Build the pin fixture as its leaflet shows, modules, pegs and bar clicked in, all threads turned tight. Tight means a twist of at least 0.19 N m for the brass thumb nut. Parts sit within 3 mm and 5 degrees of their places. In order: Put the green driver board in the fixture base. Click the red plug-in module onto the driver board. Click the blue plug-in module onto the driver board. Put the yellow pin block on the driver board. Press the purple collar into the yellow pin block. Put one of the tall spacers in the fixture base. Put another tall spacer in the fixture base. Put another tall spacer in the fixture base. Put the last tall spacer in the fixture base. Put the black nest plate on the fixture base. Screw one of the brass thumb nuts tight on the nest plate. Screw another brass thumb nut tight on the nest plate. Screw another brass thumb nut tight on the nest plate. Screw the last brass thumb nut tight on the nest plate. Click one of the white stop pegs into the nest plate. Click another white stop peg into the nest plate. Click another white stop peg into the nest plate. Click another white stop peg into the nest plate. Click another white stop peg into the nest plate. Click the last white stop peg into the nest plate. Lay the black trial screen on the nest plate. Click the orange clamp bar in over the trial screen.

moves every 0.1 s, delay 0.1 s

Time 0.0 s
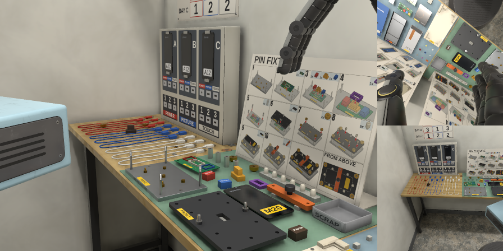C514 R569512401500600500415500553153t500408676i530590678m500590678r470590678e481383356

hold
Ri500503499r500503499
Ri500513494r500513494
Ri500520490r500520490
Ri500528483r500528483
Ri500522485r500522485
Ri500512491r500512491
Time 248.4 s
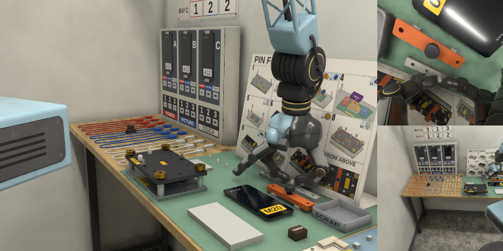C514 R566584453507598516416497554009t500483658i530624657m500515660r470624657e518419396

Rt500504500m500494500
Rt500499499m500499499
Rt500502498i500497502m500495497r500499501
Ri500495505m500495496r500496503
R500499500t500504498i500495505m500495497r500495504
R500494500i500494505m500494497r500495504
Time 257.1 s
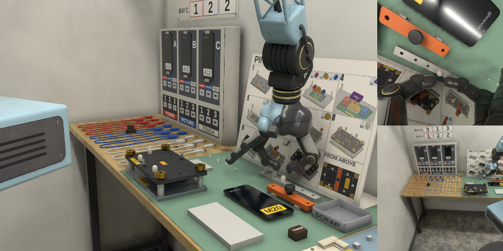C514 R563580460507598516416497554014t500481658i530625657m500518660r470625657e515416398

R500510499
R500506500
R500502500
hold
hold
Rt500504500m500496500
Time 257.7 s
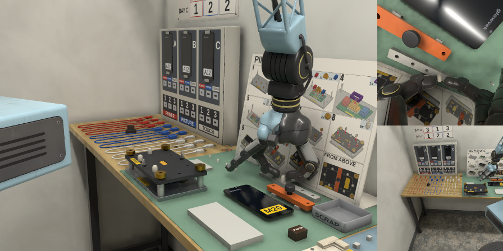C514 R563584460507598516416497554014t500481658i530625657m500518660r470625657e517419400

Rt500505500m500495500
Rm500495500
Rt500504500m500495500
Rt500504500m500495500
Rt500501498i500499501m500497498
Rt500502497i500495504m500494496r500497503
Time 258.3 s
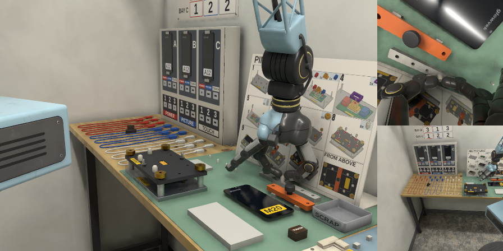C514 R563584460507598516416497554004t500485659i530625657m500513661r470625657e516419400

Rt500503497i500493506m500493495r500494505
R500497500t500506497i500492506m500491496r500493506
R500492500i500492506m500491496r500493506
R496480501500505500500i500492506m500490495r500492506
R490465504500514500500t500507496i500492505m500489494
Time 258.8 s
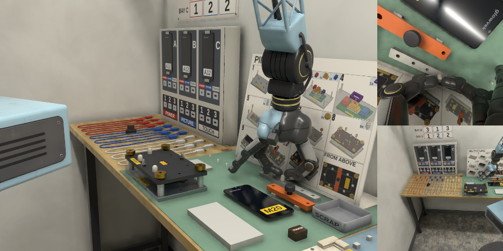C514 R563583460507598516416497554004t500485658i530616664m500512661r470618663e516418400

R478461508500520500500t500508496i500492505r500495503
R466470511499522500500i500492505m500488493r500494504e456471519
R459482513499523500500t500508495i500492505m500487493r500492505e460479520
R456491515499522500500i500492505r500492505e464485520
R455496515499522500500e467489522
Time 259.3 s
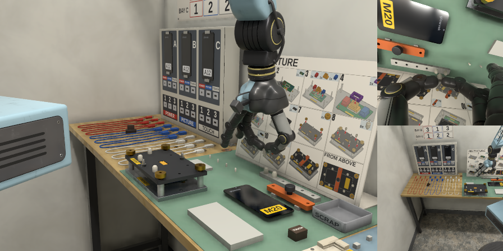C514 R550567464512598513440497580004t500485659i530604672m500512661r470608670e497404406

R455498515500522501500i500496502r500495503e468492522
R456500515500522501500e468494521
R455500515499521500500e469496520
R455500515499521500500i500498500e471496519
R455500515500522500500e473497517
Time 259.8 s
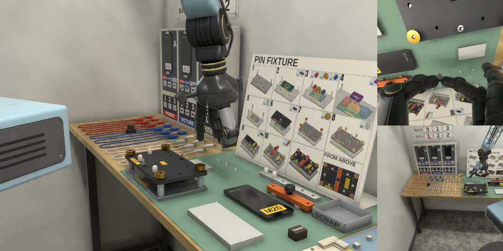C514 R526566472516598507477497597004t500485659i530597676m500512661r470600674e479400417

R456501514500522500500i500498501e476499515
R456503515499522500500e478501515
R455505515500522500500
R464508512500518500500
R479509507500510501500
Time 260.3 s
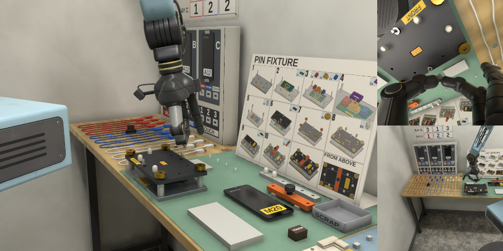C514 R502567480518598500518496598004t500485659i530595676m500512661r470600675e465399426

R494508502500504501500
hold
R499501500500500500500
hold
hold
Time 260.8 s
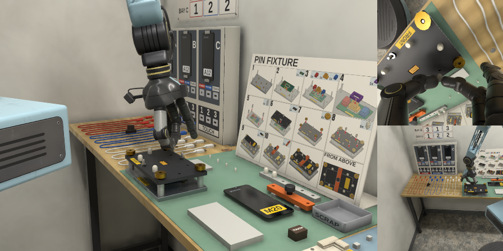C514 R496570482517598499528497596004t500485659i530595677m500512661r470600675e461401431

R498502501499500499500t500512492i500502499m500481488r500501499
R495504502498500498500t500515490i500501499m500477484
R496505501t500516490m500476484r500499500
R499505500i500499500r500497501
Rr500496502
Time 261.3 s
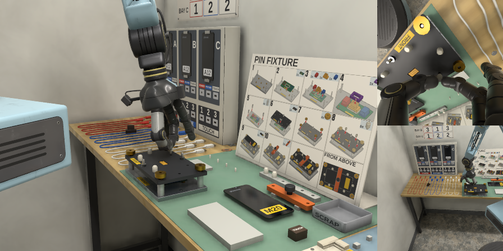C514 R495572483519598497527498596004t500485659i530596676m500512661r470600674e459403433

Rr500496501
hold
hold
hold
R499500500499500500500
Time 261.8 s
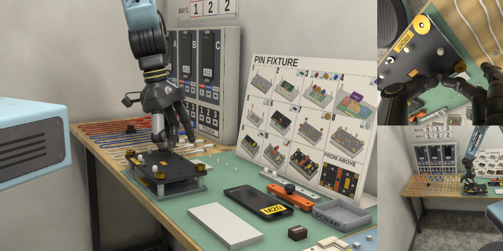C514 R495572482519598497527498596004t500485659i530595676m500512661r470595676e459403434

R499500501497501500500
hold
R500501500
R500502500
R500504500
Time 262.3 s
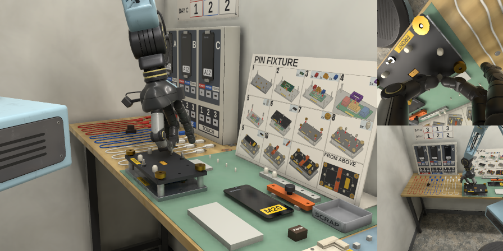C514 R495573483519598494528500596004t500485659i530595676m500512661r470595676e459404435

R499505500
R500506500
R500507500
R500508500
R500509500
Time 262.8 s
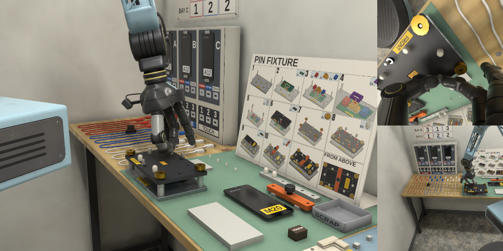C514 R495574483519598494528500596004t500485659i530595676m500512661r470595676e459405436

R499508500
hold
hold
R499504500t500508495m500487493
R499501500t500501500m500499500
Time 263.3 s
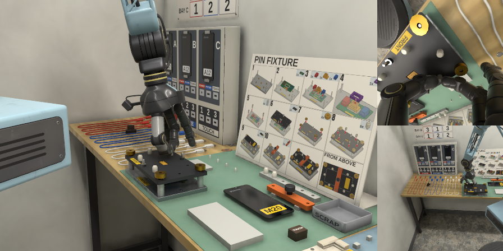C514 R495575483519598494528500596004t500485659i530595676m500512661r470595676e459405436

R499500500t500499500m500501500
hold
Rt500498500m500501500
Rt500498500i500502499m500502500r500502499
Rt500495500i500504498m500506500r500504498
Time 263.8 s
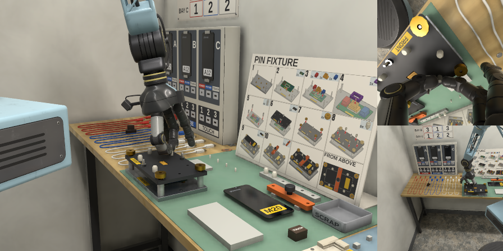C514 R494575483519598494528500596006t500484659i530595676m500513661r470595676e459405436

Ri500515492m500505500r500516492
R500496500t500498499i500520488r500520489
R500492500i500519488m500500499r500516490
R500487500i500515489r500514490
R503486499500498500500i500509493r500510492
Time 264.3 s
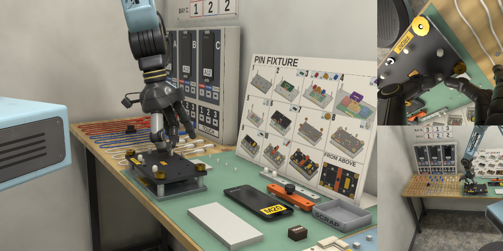C514 R494572483519598494528500596014t500480658i530616664m500518660r470615665e458404435

R515491496500492500500i500506495r500507494
R530497492500484500500i500504497
R540500490501479501500r500504496
R543500488501476501500r500505496e534499481
R544499488501476501500e530500483
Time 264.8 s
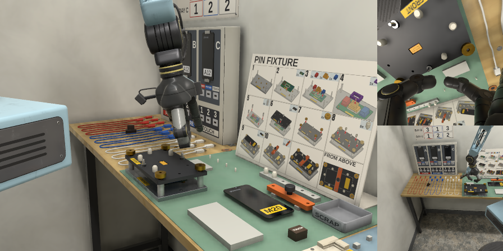C514 R508569479519598499503500600014t500480658i530625657m500517660r470620661e466401428

R544500489501476501500r500504496e528501483
R544500489501477500500e530502481
R543500489501477500500r500501499e533504478
R542499490501477501500e535505476
R541500490501478501500e536507475
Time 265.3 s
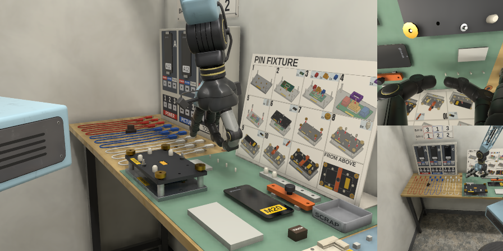C514 R531569473517598508459499591014t500480658i530625657m500517660r470625656e483402418

R542501490501478501500e537509474
R542503490501477501500e537512473
R542506490501476501500e538516474
R540510490501477501500e536518477
R528514493501483501500e529518485
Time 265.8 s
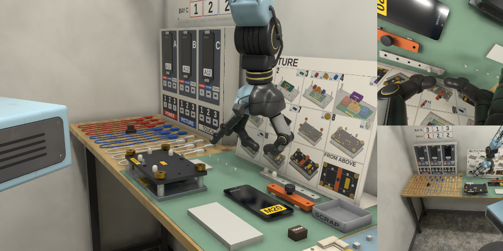C514 R553571468509598515425497566014t500480658i530625657m500517660r470625656e503408404

R514516496501489500500e521516492
R504511500
R501504500
R500500500500500500500
hold
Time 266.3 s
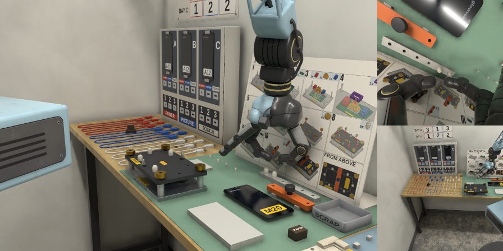C514 R559576466507598517416496554014t500480658i530625657m500517660r470625656e513415400

hold
R499507500
R500514500
R500517500
R500515500
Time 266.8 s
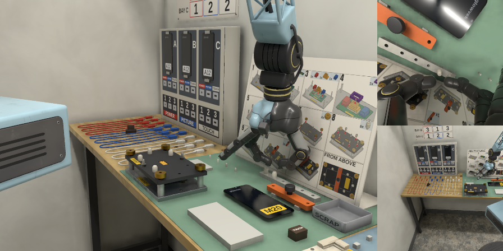C514 R559580466506598516416496554014t500480658i530625657m500517660r470625656e514417401

R500510500
R500506500
hold
hold
hold
Rt500503500m500497500
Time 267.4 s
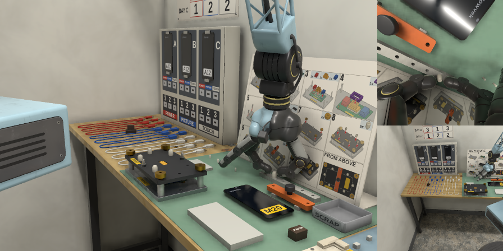C514 R559584466506598516416496554014t500480658i530625657m500517660r470625656e516420403

Rt500505500m500495500
hold
Rt500504500m500495500
Rt500504500m500495500
Rt500499500m500499500
Rt500501498i500498502m500495497r500497502
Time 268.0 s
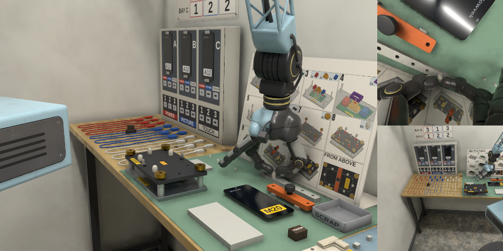C514 R559584466506598516416496554005t500485658i530625657m500513661r470625656e516420403

R500501500t500504496i500494505m500491494r500493506
Rt500506496i500493506m500489493r500493506
Ri500493506r500492506
R500497500t500507496i500492506m500489494r500492506
R500492500i500492506r500492506
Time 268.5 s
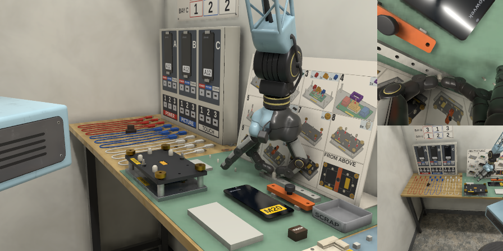C514 R559584466506598516416496554005t500484658i530618662m500512660r470618663e516420403

R494481499500507500500i500492506r500492505
R483468499500520500500i500492505r500492505
R471466499500528500500r500492505
R463477498499528500500i500498501r500492505e452471520
R461488497499527500500i500496502r500492504e458478519
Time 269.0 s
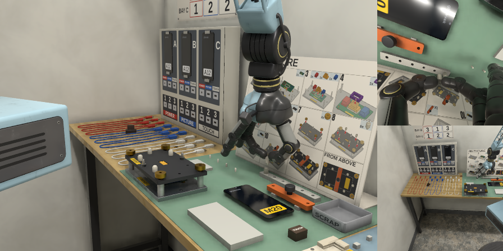C514 R552572466510598515432496573005t500484658i530606671m500512660r470605671e503409406

R459494496499527500500i500495503r500494503e461483519
R457497497499526500500e461487520
R457500497499526500500i500496502r500496502e462490521
R458500497499526500500e462491520
R457500497500527500500e463493518
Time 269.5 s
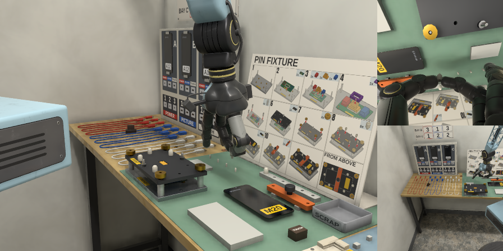C514 R530569464516598508476496597005t500484658i530601674m500512660r470597675e482400416

R456500497500527500500i500498501r500499500e464494516
R456500497499527500500e466495514
R466501497499522501500e475498511
R481504499499513501500e487501509
R493504499e496502505
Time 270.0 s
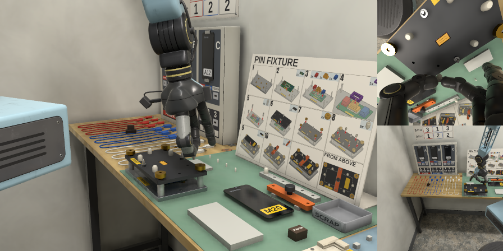C514 R508569463518598500523496597005t500484658i530598675m500512660r470594676e464397424

Re500502502
R499500500500500500500
hold
hold
R500502500498500499500t500512493i500500499m500483489r500502499
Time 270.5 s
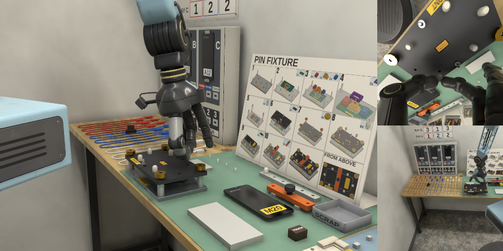C514 R506570463518598499528496596005t500484658i530598675m500512660r470594676e462397425

R498504501496501498500t500514491m500479486
R497505502t500515491i500499500m500478486r500501500
R498504502498500499500i500498501
R501502499r500499501
Rm500477485
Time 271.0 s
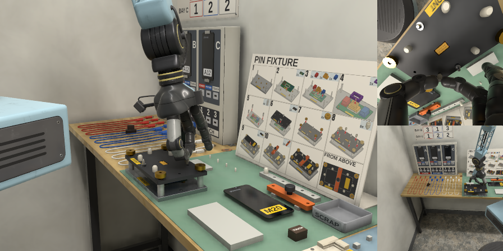C514 R505572463519598495528500596004t500485658i530597675m500512660r470596676e459400430

hold
hold
R499501500
R499501500499500501500
R500501500498500501500
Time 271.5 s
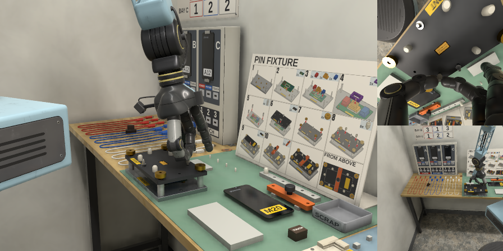C514 R506572463520598494528500596004t500485658i530595676m500512660r470595676e459400430

R501503500498501500500
R500504500
R500504500
R500506500
R500507500
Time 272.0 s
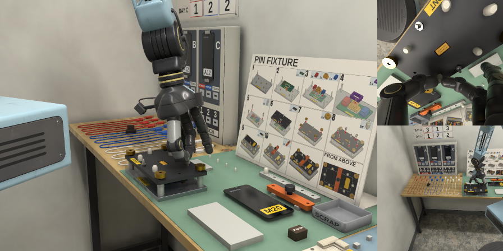C514 R506573463519598492529502596004t500484658i530595676m500512660r470595676e459401431

R500508500
R500508500
R500507500
R500507500
hold
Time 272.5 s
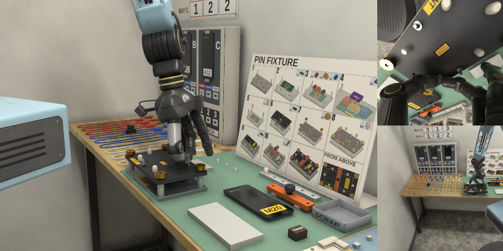C514 R506575463519598492529502596004t500484658i530595676m500512660r470595676e459402433

hold
R500503500t500508496m500488494
R500500500t500501500m500499500
Rt500499500m500501500
hold
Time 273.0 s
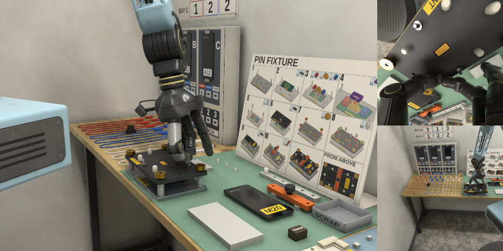C514 R506574463519598492529502596005t500484658i530595676m500512660r470595676e460402432

Rt500498500m500501500
Rt500498500m500502500
Rt500496500m500505500
R500499500i500502499m500504500r500502499
R500496500t500498500i500515492r500515491
